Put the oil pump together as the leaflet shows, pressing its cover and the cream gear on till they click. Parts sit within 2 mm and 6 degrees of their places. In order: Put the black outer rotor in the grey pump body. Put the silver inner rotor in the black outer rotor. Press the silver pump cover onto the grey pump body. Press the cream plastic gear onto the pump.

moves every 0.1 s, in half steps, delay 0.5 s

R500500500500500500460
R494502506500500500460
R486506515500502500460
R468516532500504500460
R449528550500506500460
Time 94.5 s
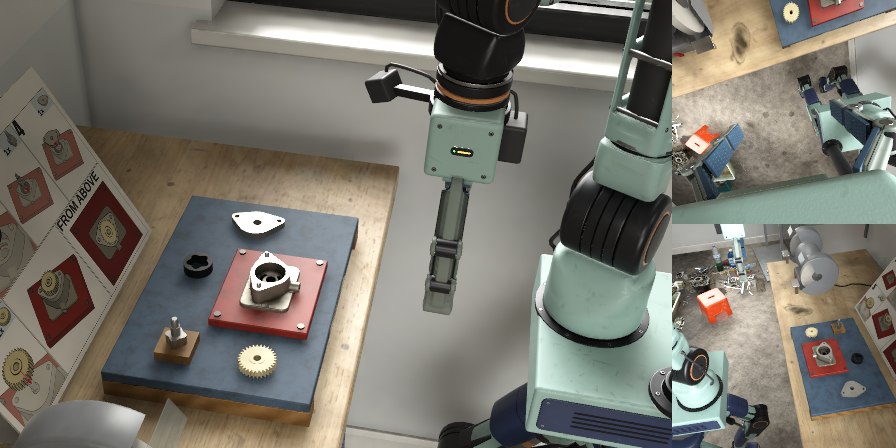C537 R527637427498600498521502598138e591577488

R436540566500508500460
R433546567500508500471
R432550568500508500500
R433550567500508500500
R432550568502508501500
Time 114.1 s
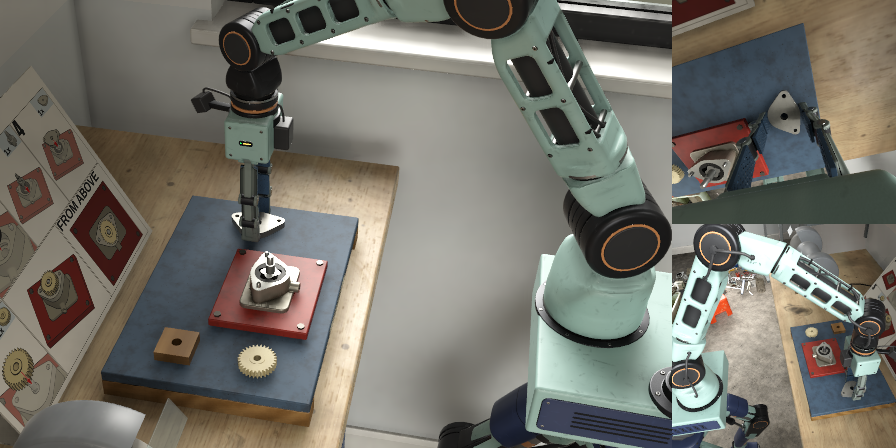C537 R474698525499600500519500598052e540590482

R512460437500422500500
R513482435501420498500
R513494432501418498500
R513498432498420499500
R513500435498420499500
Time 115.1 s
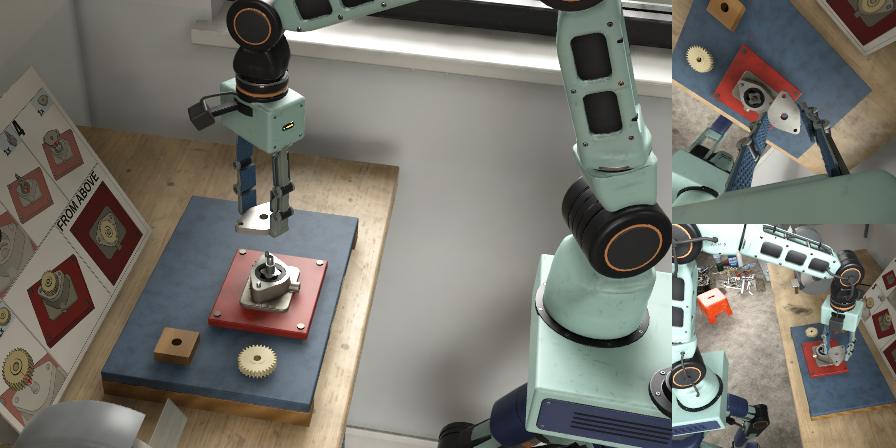C537 R478679501499600501426499567052e559581480

R500508500
hold
hold
hold
R502506501
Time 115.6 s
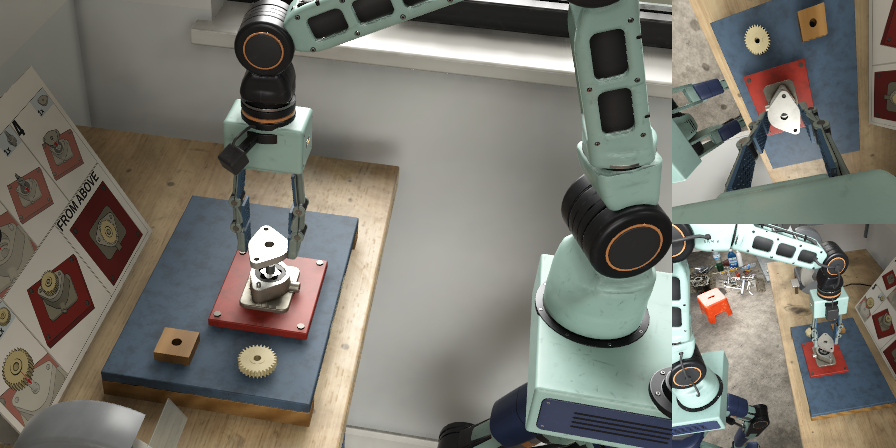C537 R480680488499600500402499518052e563580480

R502514501
R502518501
R500516500
R500510500
R500504500
R500502500e498502492
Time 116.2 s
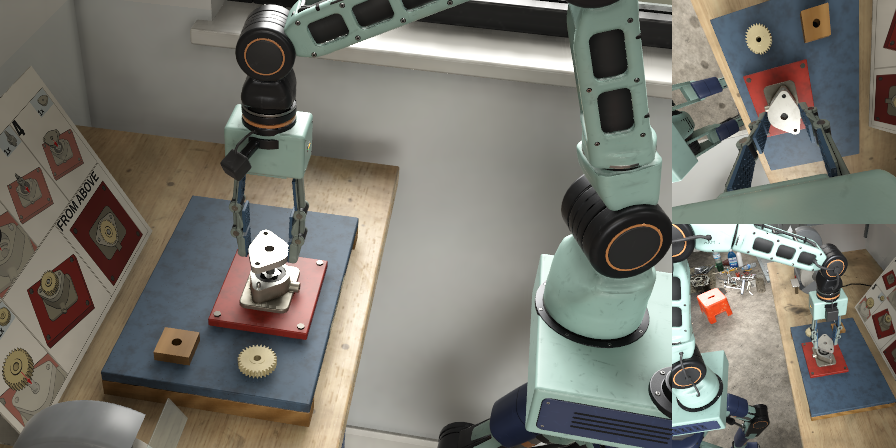C537 R481681488499600500401499517052e563580480

R500504500
hold
hold
hold
R500504500
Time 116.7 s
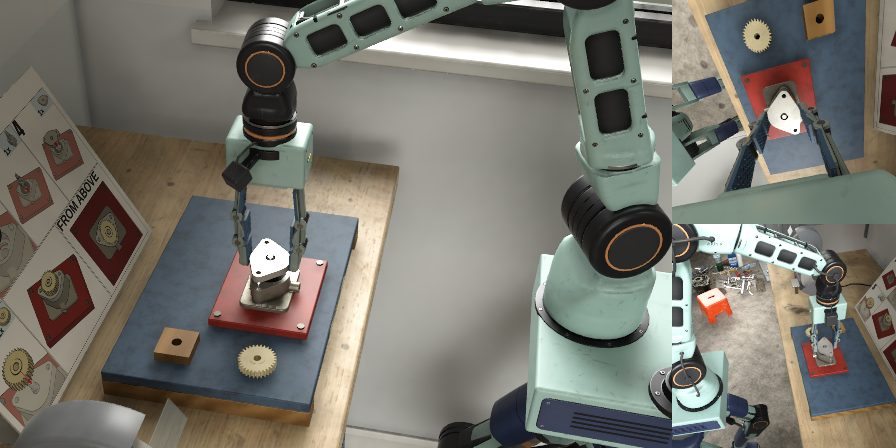C537 R481685488499600500401499517052e561580479

R500508500
R500510500
R500510500
R500512500
R500512500
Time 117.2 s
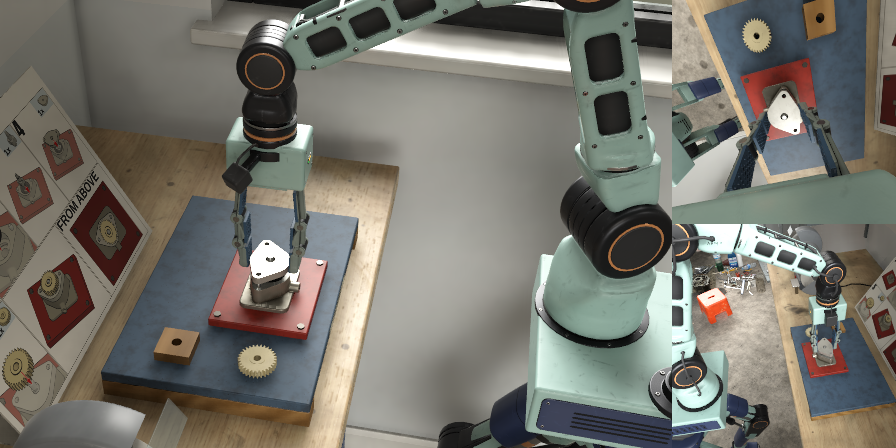C537 R481686488499600500401499517052e561581478

R500516500
R500522500
hold
R500520500
hold
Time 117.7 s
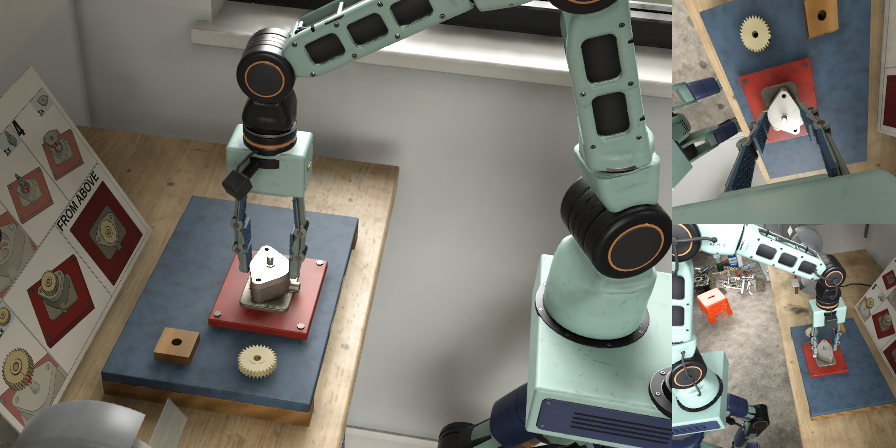C537 R481688488499600500401499517052e560581478

hold
R500512500
R500504500
R500500500
R500496500
R500494500
hold
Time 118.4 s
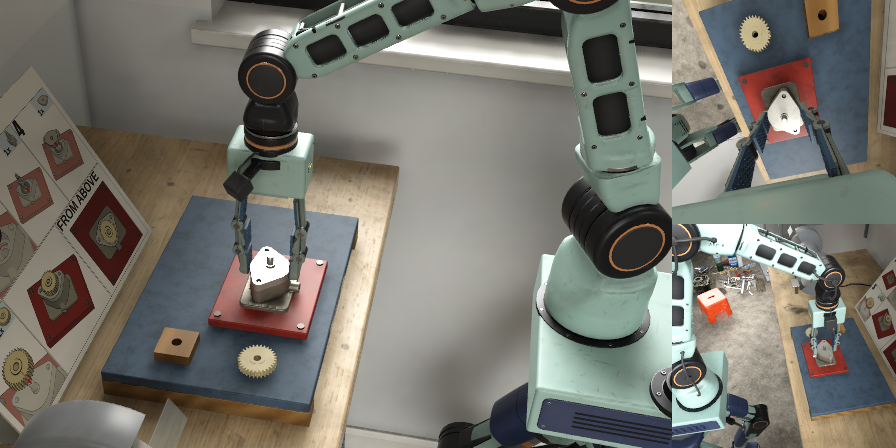C537 R481688488498600500401498517052e560581478

hold
R500494500500500500513
hold
hold
hold
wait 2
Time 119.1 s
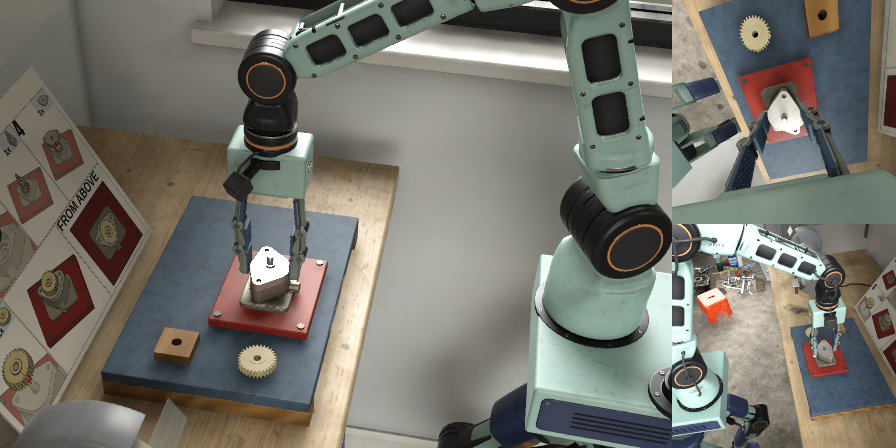C537 R481688488498600500401498517052e561581478

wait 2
R500494500
R499486494
R497490475
R498498448
R496502421501502498500
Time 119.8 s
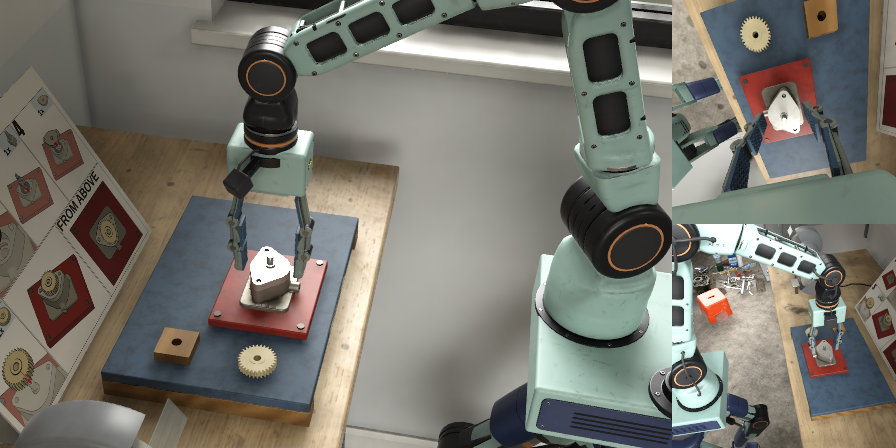C537 R481688488498600500401498517065e561581478

R494506406
R494522399498502499500
R496534407
R496530433
R497520460
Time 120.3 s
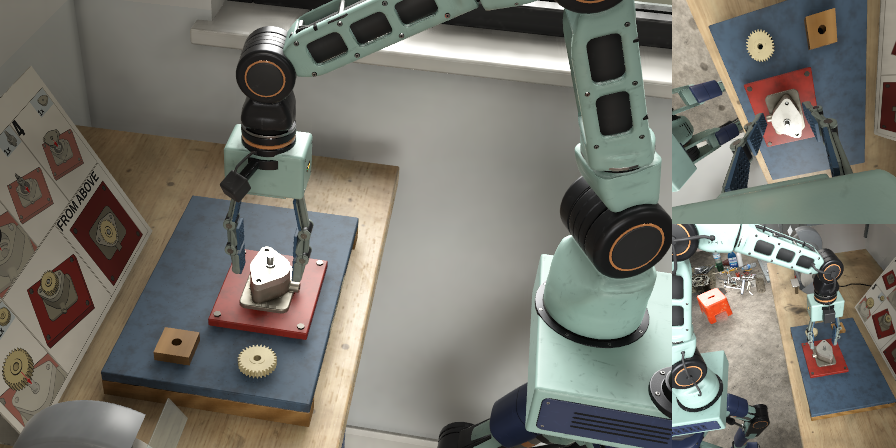C537 R480686482498600500401498517065e561581477

R499510483
hold
hold
hold
R499510502
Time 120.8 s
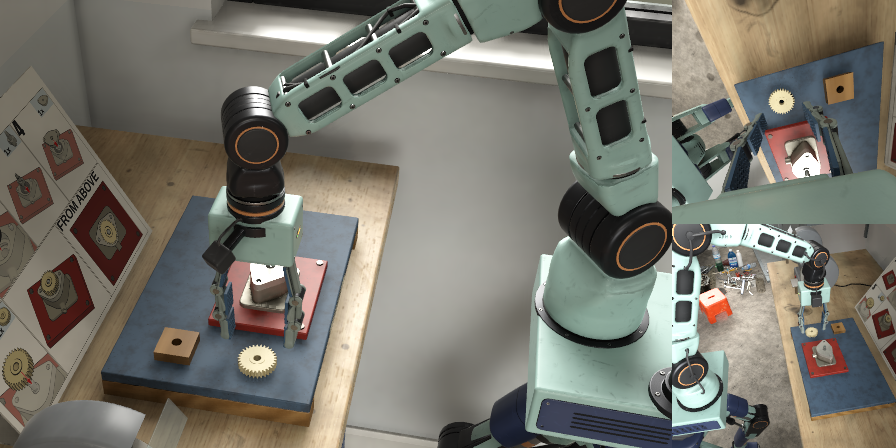C537 R478691458499600500402499518065e556583470

R500522500
R498526499
R500520500500500500460
R502514501500500500460
R500506500500500500460
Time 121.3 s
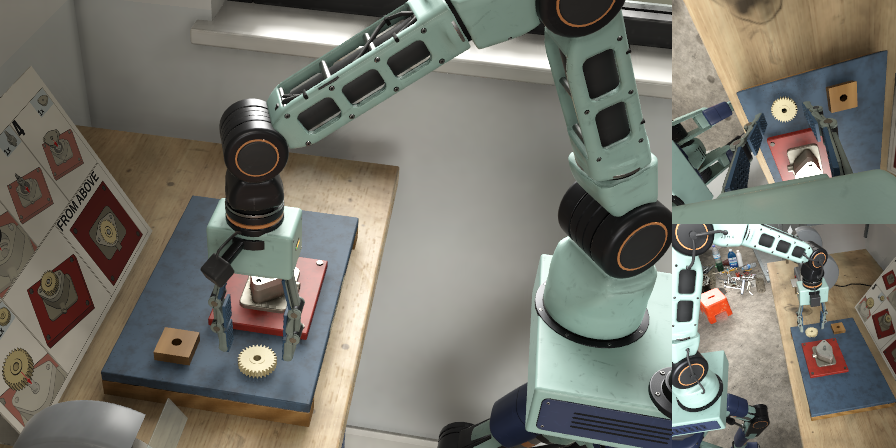C537 R478693456499600500402499518065e556584470

R500502500500500500460
R500500500500500500460
R500500500500500500490
R500500500500500500490
R500500500500500500490
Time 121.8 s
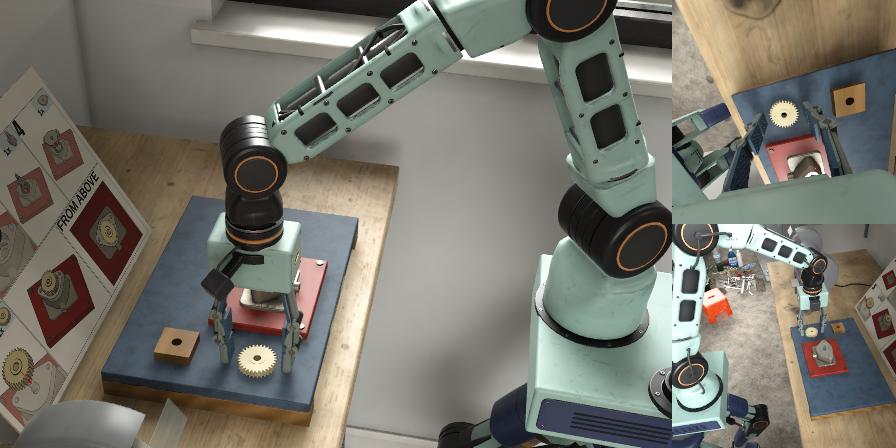C537 R478698456499600500402499518059e553585469

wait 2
R500494500
R500482500
R500462504
R500444512
R502432534
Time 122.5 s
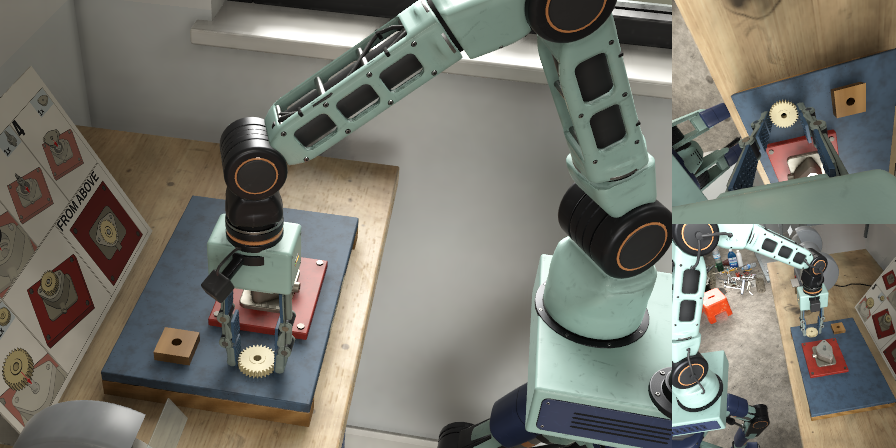C537 R478698456499600500402499518045e553585469

R503434559500502500500
R504448579
R504466586500502500500
R505484589501504498500
R505496584
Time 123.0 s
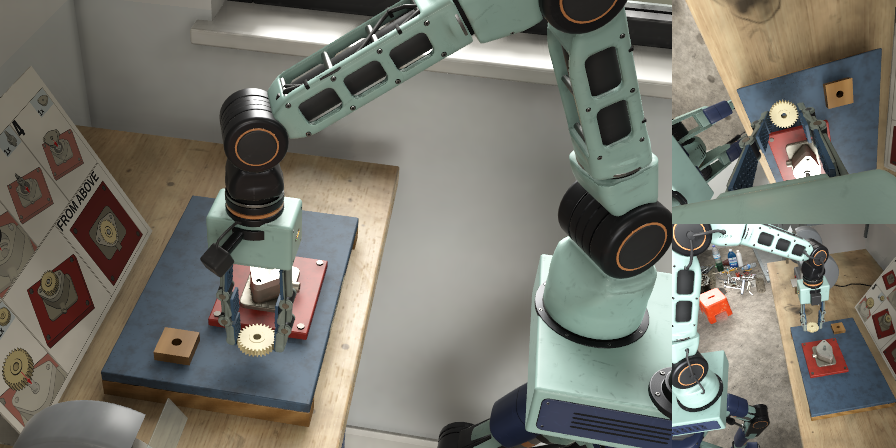C537 R478689458499600500402499518045e557583471

R504504564
R503508543502502501500
R502512523
R500512507
R500508500
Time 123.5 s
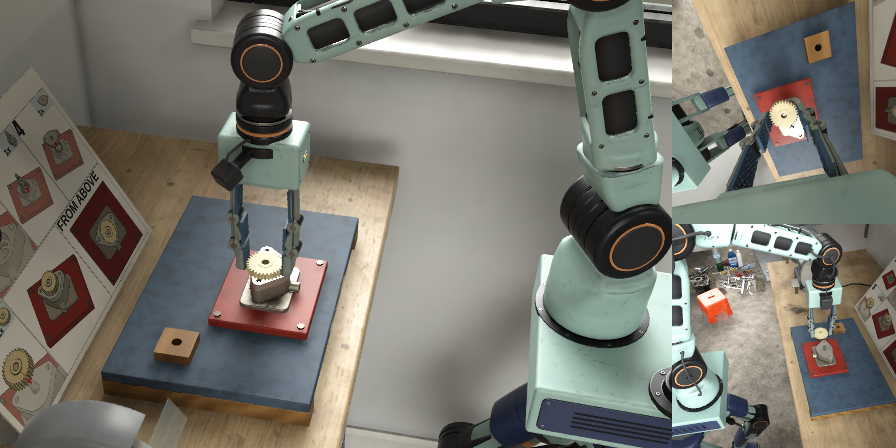C537 R480678480499600499402499521045e563580478

hold
hold
hold
R498502499
R500506500
